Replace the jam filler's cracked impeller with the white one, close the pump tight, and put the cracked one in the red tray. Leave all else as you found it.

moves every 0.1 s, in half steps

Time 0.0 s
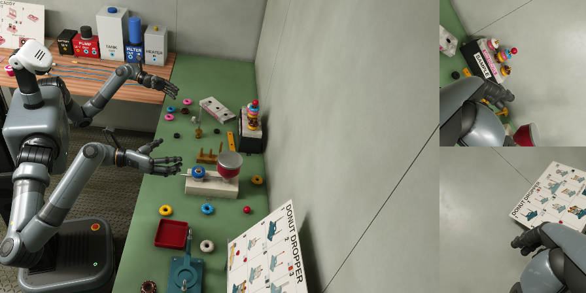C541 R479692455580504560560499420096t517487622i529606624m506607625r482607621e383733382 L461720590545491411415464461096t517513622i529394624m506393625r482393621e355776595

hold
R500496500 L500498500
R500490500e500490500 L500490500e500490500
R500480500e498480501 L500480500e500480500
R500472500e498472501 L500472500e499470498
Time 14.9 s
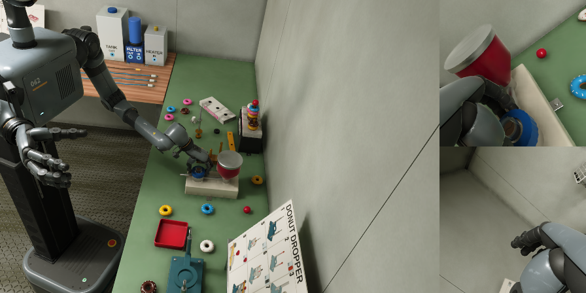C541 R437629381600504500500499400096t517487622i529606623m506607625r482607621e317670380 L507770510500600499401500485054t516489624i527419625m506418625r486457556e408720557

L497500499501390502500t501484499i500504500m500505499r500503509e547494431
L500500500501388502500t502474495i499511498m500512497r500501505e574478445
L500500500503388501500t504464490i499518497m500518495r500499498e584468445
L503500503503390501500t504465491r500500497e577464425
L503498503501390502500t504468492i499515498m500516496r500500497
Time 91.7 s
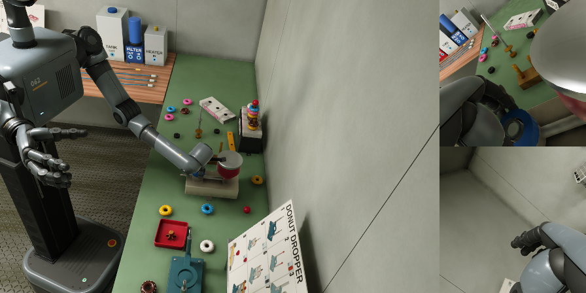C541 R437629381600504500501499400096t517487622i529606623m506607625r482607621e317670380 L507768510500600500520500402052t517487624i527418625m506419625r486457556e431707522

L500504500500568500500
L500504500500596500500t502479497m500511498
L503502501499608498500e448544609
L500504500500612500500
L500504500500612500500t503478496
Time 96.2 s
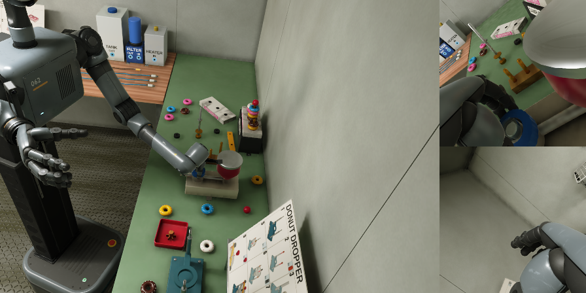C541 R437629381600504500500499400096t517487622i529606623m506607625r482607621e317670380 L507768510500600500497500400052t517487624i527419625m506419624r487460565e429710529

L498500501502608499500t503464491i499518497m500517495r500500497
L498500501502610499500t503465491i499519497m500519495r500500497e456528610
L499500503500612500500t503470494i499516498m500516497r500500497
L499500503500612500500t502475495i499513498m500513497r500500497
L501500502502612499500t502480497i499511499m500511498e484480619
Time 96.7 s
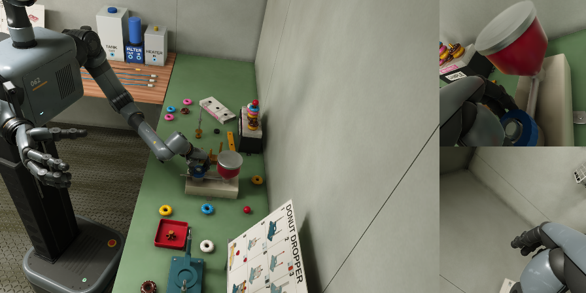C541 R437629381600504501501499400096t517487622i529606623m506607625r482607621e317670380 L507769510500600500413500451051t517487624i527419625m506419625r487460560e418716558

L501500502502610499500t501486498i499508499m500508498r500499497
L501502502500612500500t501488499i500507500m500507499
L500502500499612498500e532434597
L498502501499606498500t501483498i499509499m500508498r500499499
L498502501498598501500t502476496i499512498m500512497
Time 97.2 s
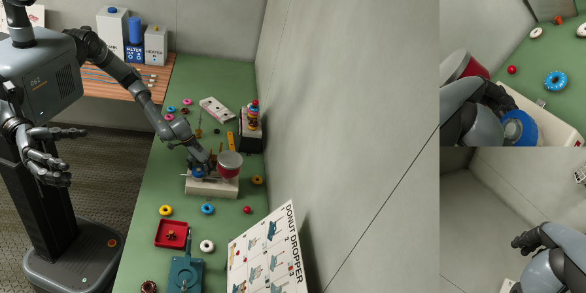C541 R437629381600504501501499400096t517487622i529606623m506607625r482607621e317670380 L507769510500600501412500548052t517488623i527419625m506419625r487458557e424702584

L498502501499590503500t502474495i499513498m500513497r500499499
L499502503500580500500
L501502504500574500500t503475496
L501502504501572502500t503476497i499512499m500512498
L501502504501574502500t502478497i499511499m500511498
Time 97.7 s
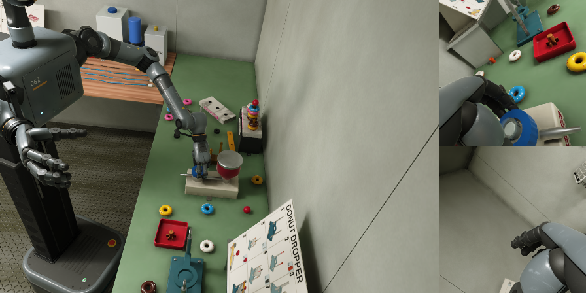C541 R437629381600504500500499400096t517487622i529606623m506607625r482607621e316670380 L507769511500600501470499595051t517487623i527419624m506419624r486457556e442681586

L501502502500578500500t502479497
L500502500498570501500t501489499i500506500m500506499
L500500500499554503500t499500500i500501500m500501500
L499500498501536502500t500501500i500499500m500499500
Lt500501500i500499500m500499500
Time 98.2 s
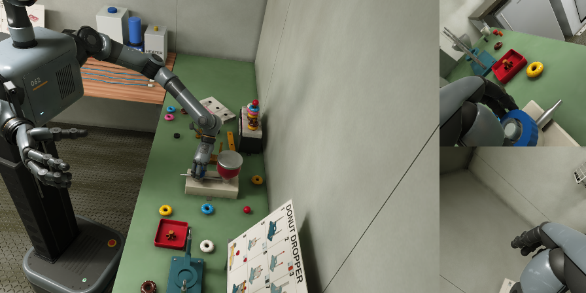C541 R437629381600504500500499400096t517487622i529606623m506607625r482607621e317670380 L507769511500600500525500597055t517490624i527418625m506418625r486457556e449683575

Lt500501500i500498500m500498500
L500502500500500500500t500502500i500497500m500497500
Lt500506500i501494500m500494500r500501504
L500500500t500505500m500496500r500502506
Lt500503500i500497500r500502507
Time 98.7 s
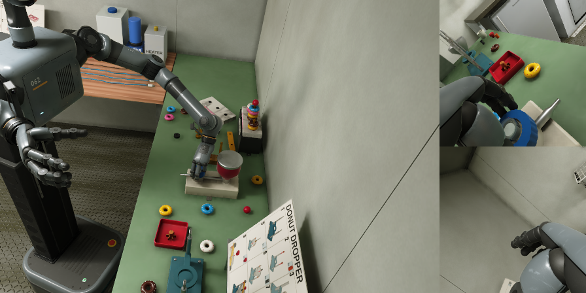C541 R437629381600504500501499400096t517487622i529606623m506607625r482607621e317670380 L507769511500600500526500596066t517495624i527413625m506413625r487459560e449683575

L501500502500494500500r500501506
L501500502500480500500t500499500r500500504
L500500500500462500500
L500500500500444500500r500500501
L499500503500430500500r500500501
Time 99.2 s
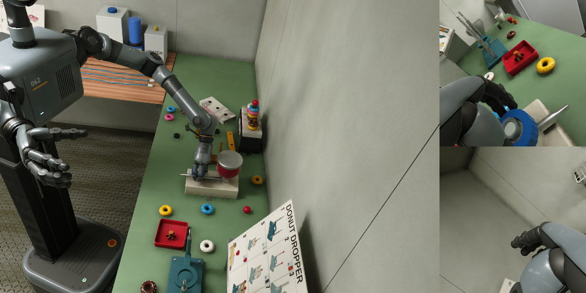C541 R437629381600504500501499400096t517487622i529606623m506607625r482607621e317670380 L507769511500600501499499600066t517495624i527412625m506412625r487460566e446683581

L498500501500426500500
L497500499499428498500e457518535
L499498496497428499500
L499498496497426499500
L500498496499420498500e429586486
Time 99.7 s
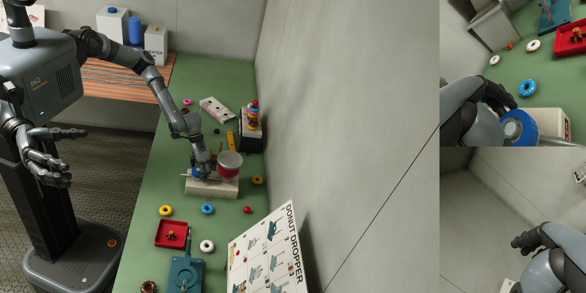C541 R437629381600504500501499400096t517487622i529606623m506607625r482607621e317670380 L507769510499600500436500577066t517495624i527412625m506412625r487460567e434689589

L502500499501410497500
L503500503501400497500
L503500501500392500500
L501502502500388500500e467566406
L501502502502388499500
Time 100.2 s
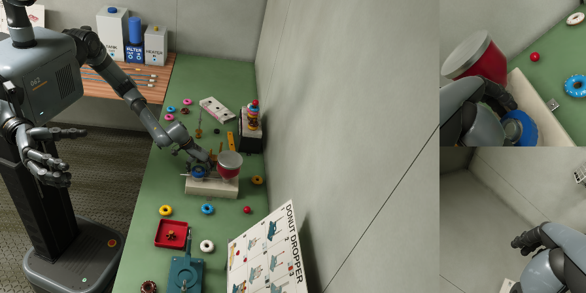C541 R437629381600504500500499400096t517487622i529606623m506607625r482607621e317670380 L507769510499600499400499494066t517495624i527412625m506412625r487460567e418712572

L501500502502388499500
L500500500503388501500e519518380
L497502499503390503500e537498386
L497500499501390502500t500498500i500501500m500502500
L499500498501390502500t500495500i500505500m500505500e549470390
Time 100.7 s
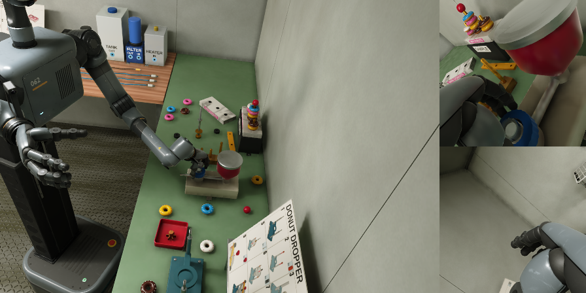C541 R437629381600504500500499400096t517487622i529606623m506607625r482607621e317670380 L507769511501600499455499411065t517494624i527412625m506413625r487460567e423715542

L497500499501390504500t500495500
L495498498501414504500t500495500i500505500m500505500
L494500496501446504500t500496500i500505500m500505500
L497500499503484501500t500496500i500505500m500501500
L498500501500520500500i500502500m500502500
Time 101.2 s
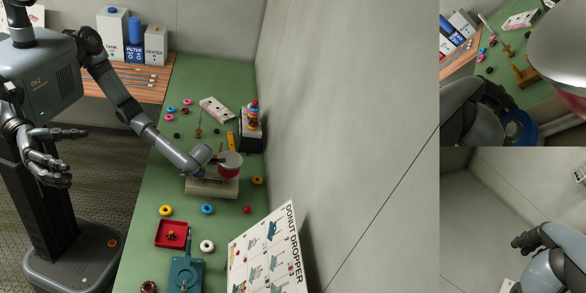C541 R437629381600504500500499400096t517487622i529606623m506607625r482607621e317670380 L507769510500600500518500402055t517489624i527418625m506418625r487460567e433707525

L500500500500560500500t501481498i499509499m500509498r500500498
L500500500502592499500t502466493i499516498m500517496r500500497e456542582
L498500501502606499500t503460489i498520497m500519494
L499500503500610500500t503464491i499518497m500518495r500500497
L501500502500610500500t503466491i499519497m500519495r500500497e466510617
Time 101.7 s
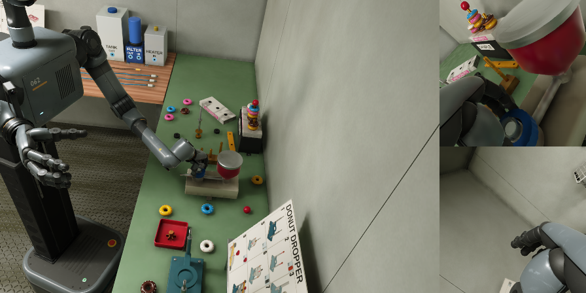C541 R437629381600504501501499400096t517487622i529606623m506607625r482607621e316670380 L507769510500600500449500414051t516486623i527418625m506419624r487460564e422716546

L501500502500610500500t503470493i499516498m500516496r500500497
L501500502500610500500t503475495i499513498m500513497r500500497
L501500502499610498500t502481497i499510499m500510498e499464611
L500502500499610498500t502485499i499508500m500508499r500499497
L500502500500610500500t501487499i499507500m500507499
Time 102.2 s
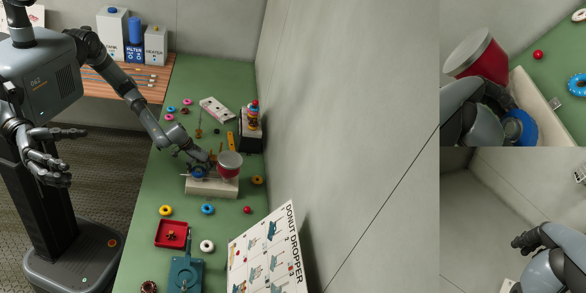C541 R437629381600504501501499400096t517487622i529606623m506607625r482607621e317670380 L507769510500600501401500511052t517487623i527418625m506419625r487459559e420709577

L500502500500606500500t501488499r500499498e554416576
L499502498498598501500t502484498i499510499m500510498r500499499
L500502500498588501500t503477496i499513498m500513497r500499499
L500504500500576500500t503474495i499514498m500514497
L501502502501568502500
